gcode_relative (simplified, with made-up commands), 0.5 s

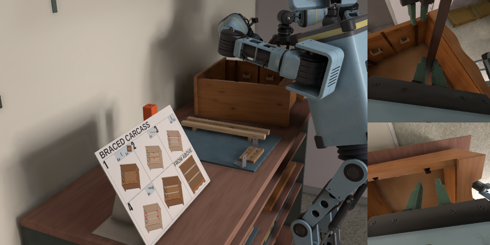R 446 -313 225, 1 1 -100, -94 -33 -1, 28. L 465 -138 289, -29 -64 -71, -91 41 0, 13. Base. Camera -617 1705 750, 61 -70 -36, -76 -65 -2

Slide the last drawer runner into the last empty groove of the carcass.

T1 G91 G1 X-7.6 Y20.8 Z42.0 A4.9 B-11.8 C37.5 S28.1
T2 G91 G1 X0.0 Y0.0 Z0.0 A0.0 B0.0 C0.0 S0.2
